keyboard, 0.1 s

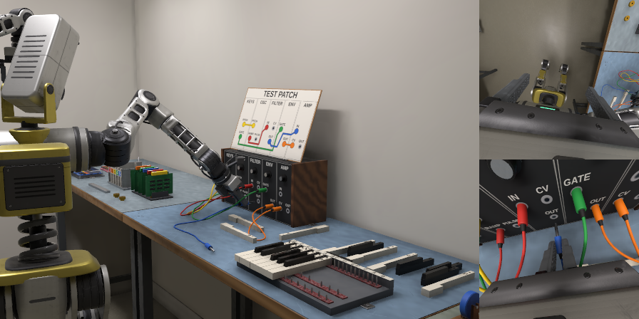R 11 437 1814, 54 76 36, 55 0 -83, 12. L -675 32 1682, 0 100 0, 92 0 39, 110. Base. Camera 495, 0 16 99, 100 0 0

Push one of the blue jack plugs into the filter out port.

R> d1 w1 x12
